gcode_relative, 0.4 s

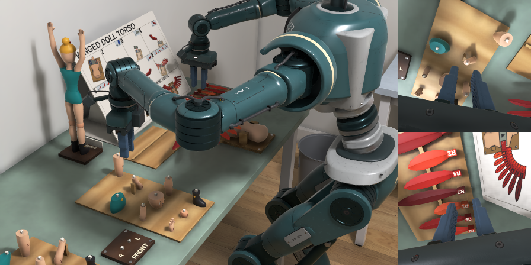R 522 -197 38, 0 0 -100, 100 1 0, 26. L 396 399 139, 0 0 -100, 21 -98 0, 22. Base. Camera -351 1396 909, 41 -76 -50, -88 -48 1

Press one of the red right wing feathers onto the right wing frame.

T1 G91 G1 X0.1 Y-4.4 Z-9.9 A0.0 B0.0 C-0.7 S25.7
